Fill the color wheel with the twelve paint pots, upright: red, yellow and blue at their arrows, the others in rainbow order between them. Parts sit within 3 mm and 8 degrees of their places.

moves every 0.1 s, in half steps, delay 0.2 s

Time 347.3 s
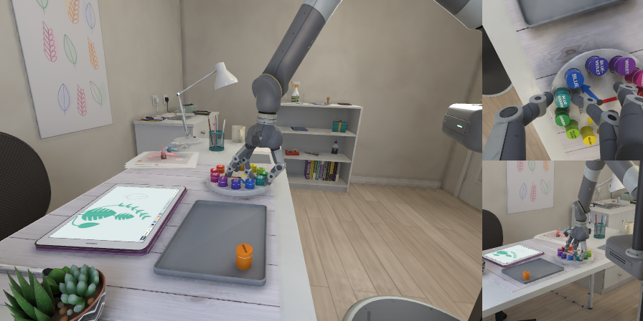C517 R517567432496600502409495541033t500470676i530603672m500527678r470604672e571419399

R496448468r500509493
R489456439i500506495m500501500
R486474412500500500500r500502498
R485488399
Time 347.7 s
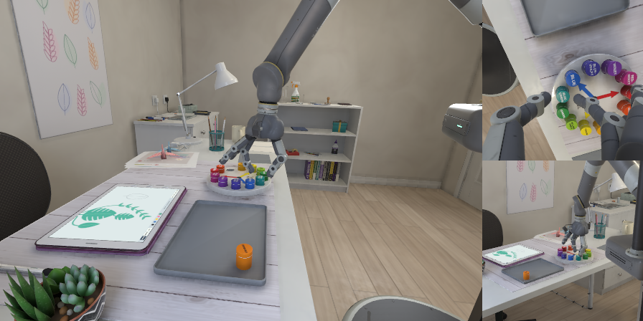C517 R516558428495600502409495542041t500466676i530622659m500531678r470623659e575413395

R485496399
R485500399r500503497
R485500399
R485500397e500504438
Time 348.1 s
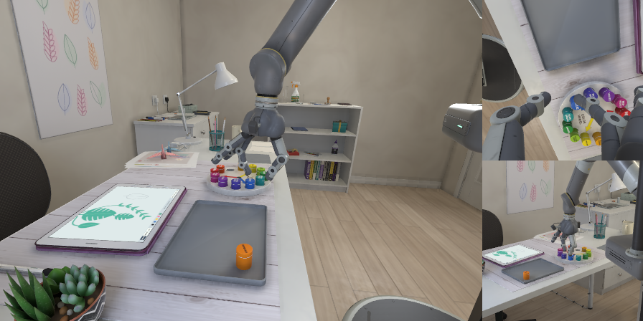C517 R513554407495600502409494542042t500466676i530624657m500532678r470622660e576410383

R485500397e500506436
R483500397r500504496
R485500399
R485500399
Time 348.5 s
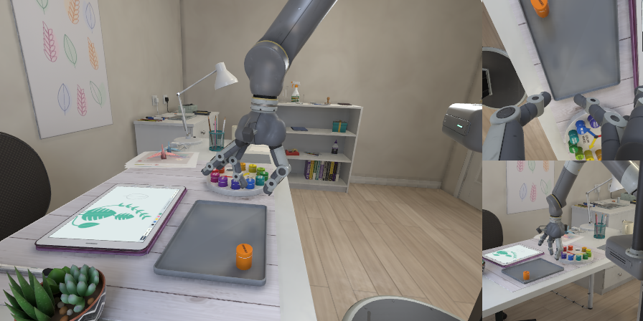C517 R509554384495600502409495542042t500466676i530624657m500532678r470622659e576411369

R485502399r500503497
R485506405
R487512414r500503497
R491516432
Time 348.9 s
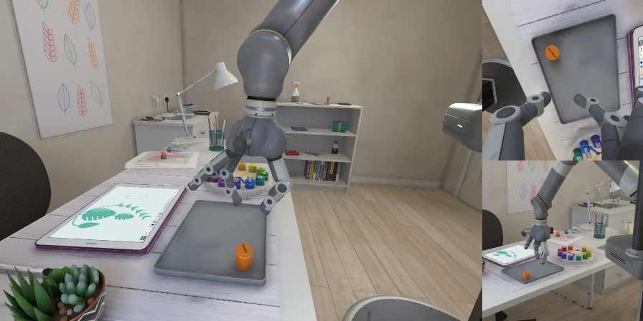C517 R506554361495600502409495542042t500466676i530624657m500532678r470622660e576413356

R493516449
R494514466
R497510481r500503497
R498506491
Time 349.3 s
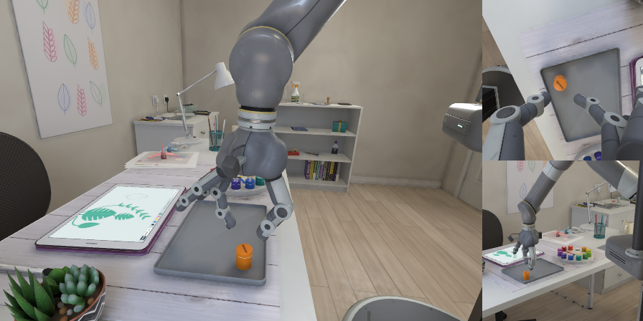C517 R503558346495600503409495542042t500466676i530624657m500532678r470621660e575418348

R501506498
Rr500503497
hold
hold
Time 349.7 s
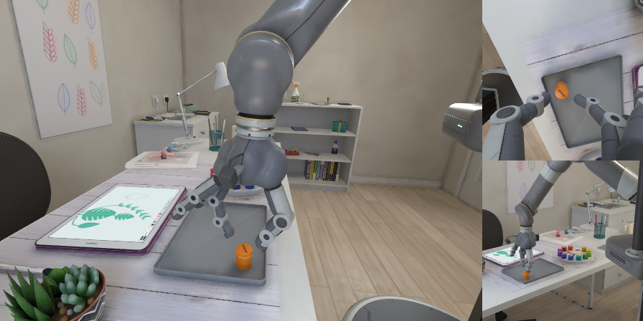C517 R502560343495600502409495542042t500466676i530624657m500532678r470620661e575420346

R499512502r500503497
R499526502
R500532500r500503497
R502528501t500503500m500497500r500507494
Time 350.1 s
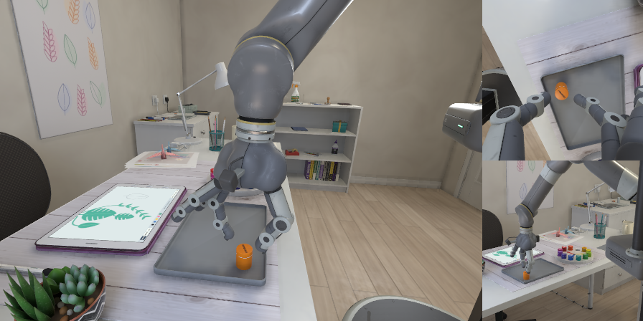C517 R503562343495600502409495542042t500466676i530624657m500532678r470618663e574420346

R502520501i500499501m500495499r500507494
R500512500i500501500m500498500r500507494
R500506500t500504499i500499501m500494498r500502498
Rt500500501i500500499m500501500r500501499
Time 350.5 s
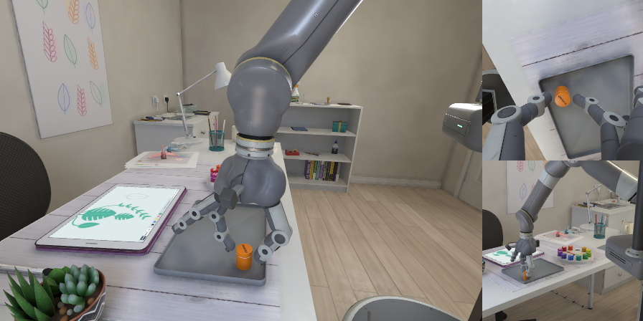C517 R503567343495600502409495541037t500468676i530624657m500529678r470623659e572424346

Rm500501501
Rt500504500m500498501
R500500500t500505500i500504496
Rt500506500m500495500
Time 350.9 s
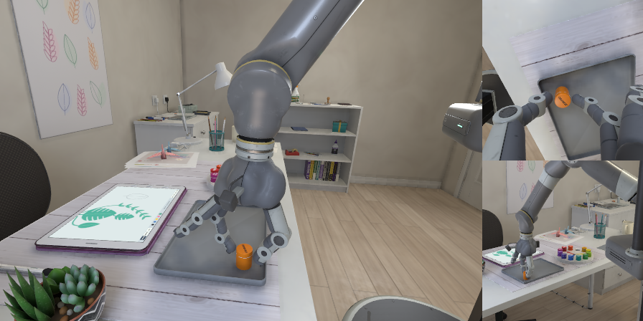C517 R503568343495600502409495542036t500469676i530620661m500528678r470624658e571425346

Rt500502500m500499500
Rt500504499i500504496m500494499r500499501
Rt500508497i500501499m500486495r500495504
Rt500513495i500497503m500479492r500493506
Ri500494504m500481493r500493506
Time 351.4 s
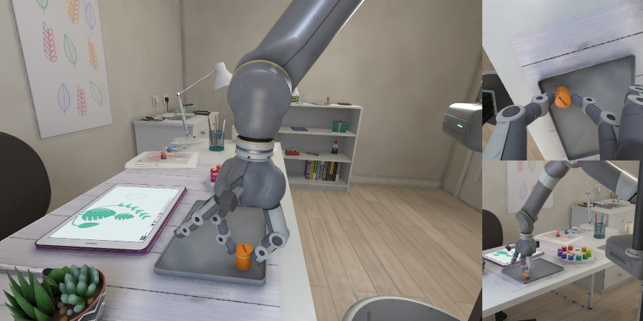C517 R503568343495600502409495542028t500474676i530619662m500525678r470624657e571425346

R500492500t500513495i500494505m500481493r500492506
R500480500t500513496i500493505r500492506
R501462504500502500500i500492505r500492506
R499442512500504500500r500492505
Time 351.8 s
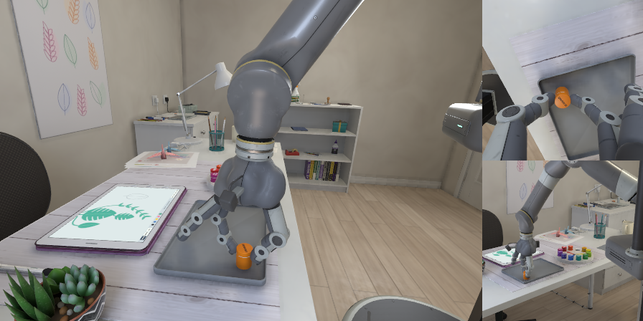C517 R503567343495600502409495542024t500475675i530613666m500522677r470617664e572424346

R497440536500504500500
R495454569500506500500i500495503r500497502
R490472593501508498500i500494503r500496502
R488486602501510498500
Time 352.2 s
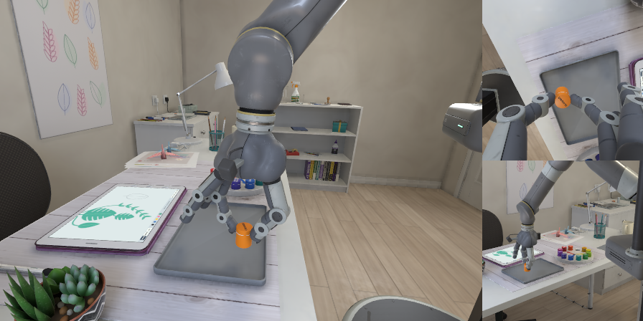C517 R502556347495600502410494544024t500475675i530605671m500523677r470606671e576417349

R488496602500510500500
R490500603500508500500i500496502r500496502
R490500603500508500500e485506544
R490500603500508500500i500496501r500496502
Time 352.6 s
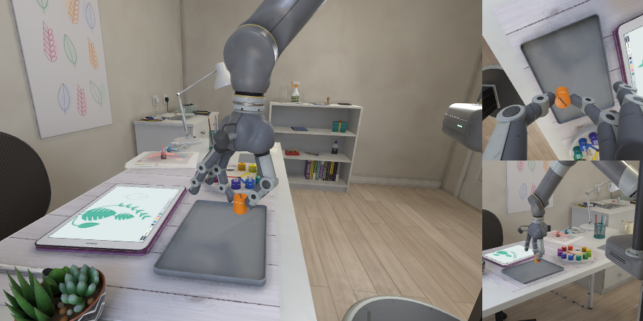C517 R500552368495600503413495550024t500475675i530599674m500523677r470602673e574415359

R490500603500510500500
R488500602500510500500
R488500600500508500500r500498501
R490500601502508501500
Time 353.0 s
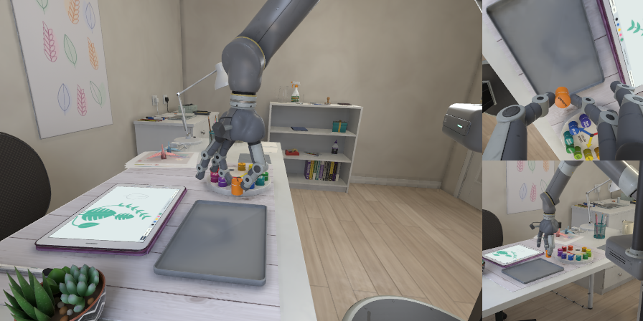C517 R498553391496600503417495555024t500475675i530595676m500523677r470598675e571416370

R490498603502508501500
R490498603499508502500
R490500603499510502500
R488500602502510501500
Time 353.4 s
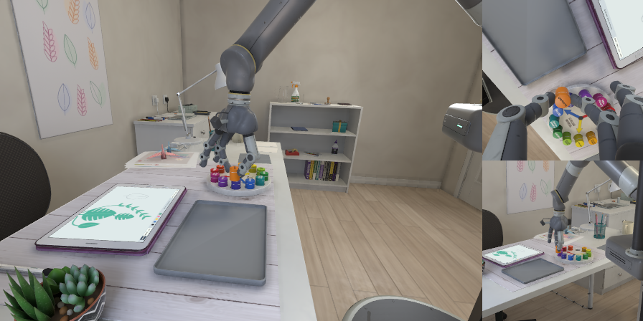C517 R496552414496600503420495560024t500475675i530595676m500523677r470597676e568420382

R490500601502508501500
R490500601500508500500
R490502601500508500500
R490508593499508502500
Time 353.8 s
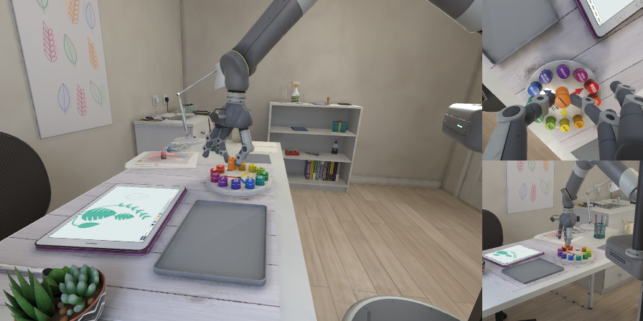C517 R493553437496600504425495566024t500475675i530595676m500523677r470597676e565425394

R490510578501508502500
R492512562502506501500
R495512542
R497512526499502502500
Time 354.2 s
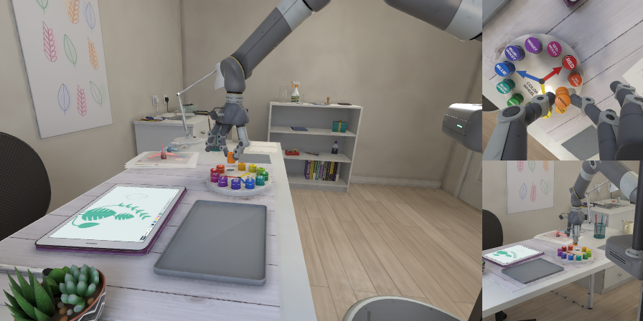C517 R491554457496600503429495571024t500475675i530595676m500523677r470597676e563434405

R498508514
hold
R500502500502500501500
hold
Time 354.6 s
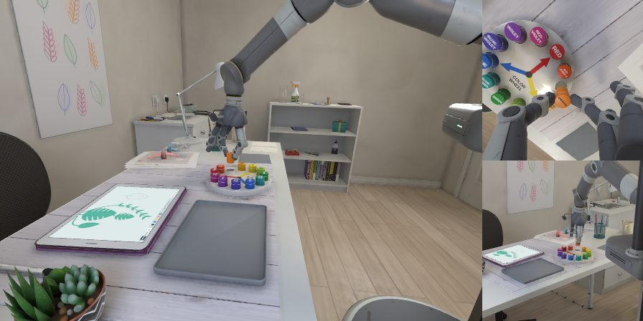C517 R491557464496600503431495572024t500475675i530595676m500523677r470597676e562439410

hold
hold
hold
R499518498
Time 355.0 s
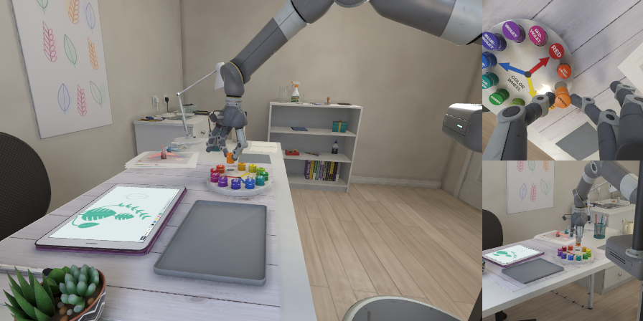C517 R491557464496600504431494572024t500475675i530595676m500523677r470597676e562439410

R499536496
R501538498
R500530500
R500522500500500500500
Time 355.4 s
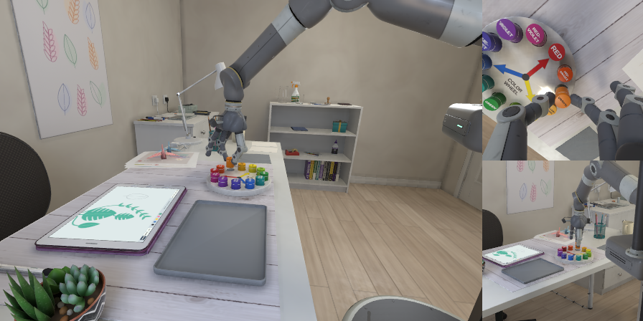C517 R491562463496600504431494572024t500475675i530595676m500523677r470597676e561441410

R500516500
R502508501
R502502501
hold
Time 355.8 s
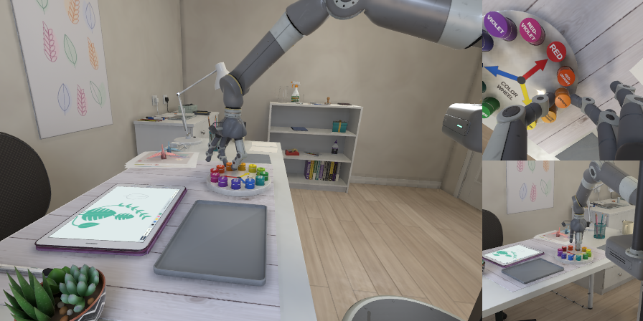C517 R491567464496600504431495572024t500475675i530595676m500523677r470597676e560444411

hold
Rt500506498m500490497
Rt500501500m500499500
Rt500498500m500501500
Rt500497500m500502500
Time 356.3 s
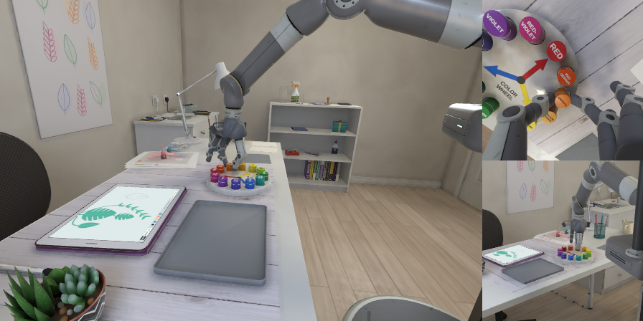C517 R491567464496600504431495572025t500475675i530595676m500523677r470597676e560444411

Rm500502500
Rt500498500i500502499r500502499
hold
Rt500498500i500514493m500501500r500514492
R500494500t500495500i500517491m500505500r500520488
R500482500i500520488m500505500r500520486
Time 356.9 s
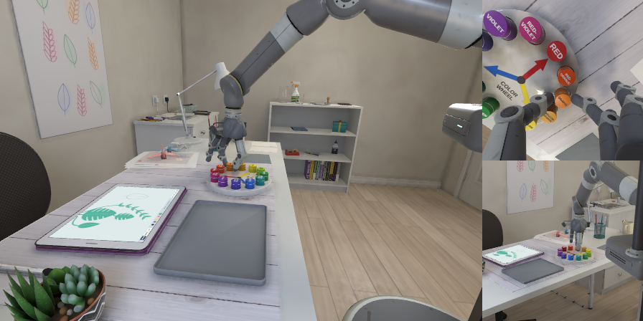C517 R491567464496600504431495572031t500472676i530596675m500526678r470598675e560444411

R500466500t500496500i500515490r500513490
R500450500i500512491m500502500r500509493
R502432501t500492500i500508494m500508500r500506495
R504420499t500485500m500515500e515458483
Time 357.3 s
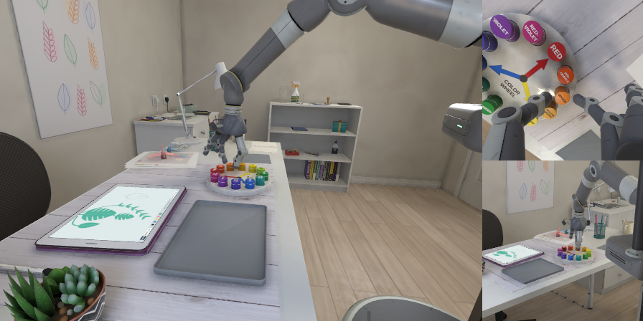C517 R491563464496600504431494572040t500467676i530617664m500530678r470618662e561442410

R507412496i500502498
R515414489r500501499
R529428485i500502498
R545452477499500498500i500504497
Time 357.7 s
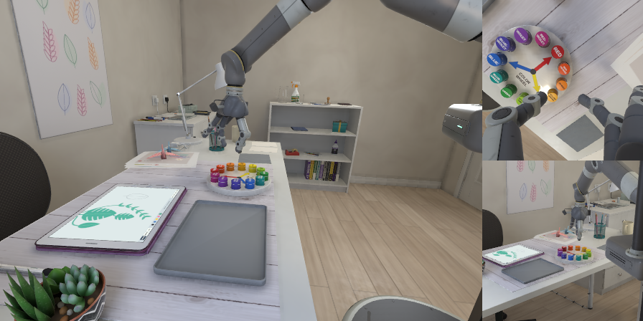C517 R492546463496600504431494572062t500457676i530623659m500542678r470624658e565432407

R551476472
R546492475i500502498
R536498482
R523500490
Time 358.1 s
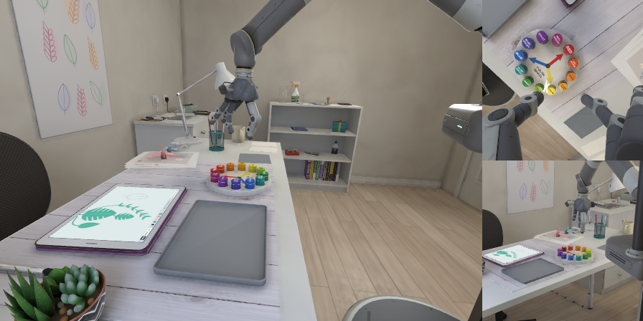C517 R500534458496600504431494572070t500452676i530624658m500545678r470624657e572419402

R512500493
hold
hold
hold
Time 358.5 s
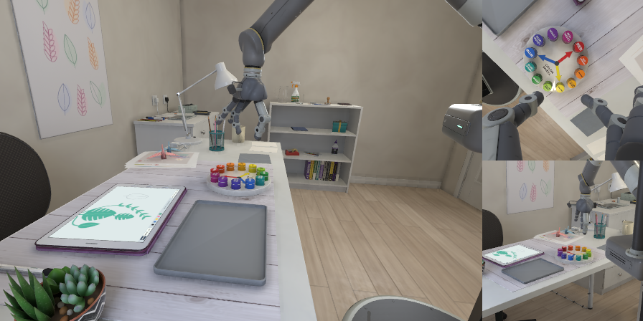C517 R506534455496600504431495572070t500452676i530625657m500545678r470624657e575414400

hold
hold
hold
hold
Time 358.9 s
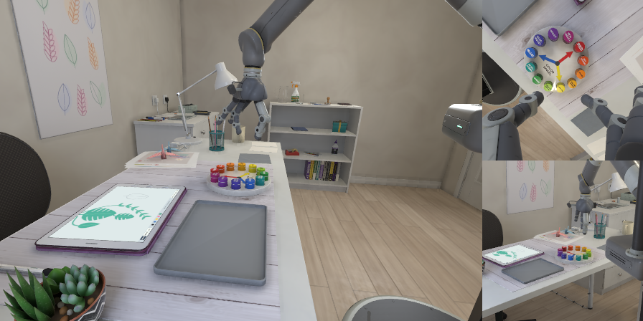C517 R506534455496600503431495572070t500452676i530625657m500545678r470624657e575414400

hold
hold
hold
hold
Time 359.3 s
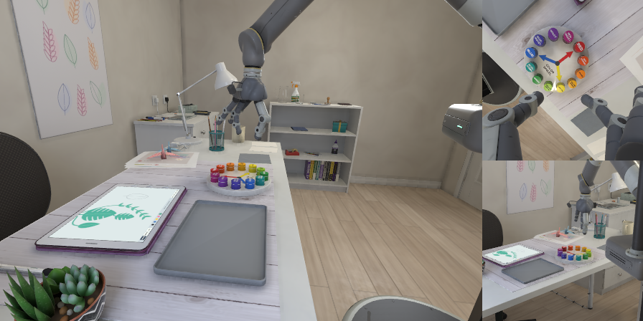C517 R506534455497600503431495572070t500452676i530625657m500545678r470624657e575415400

hold
hold
hold
hold
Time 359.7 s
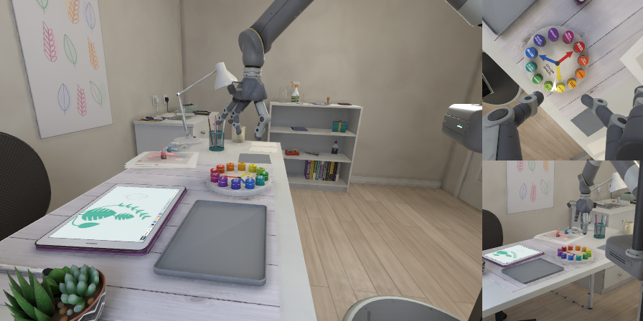C517 R506534455497600503431495572070t500452676i530625657m500545678r470624657e575415400

done
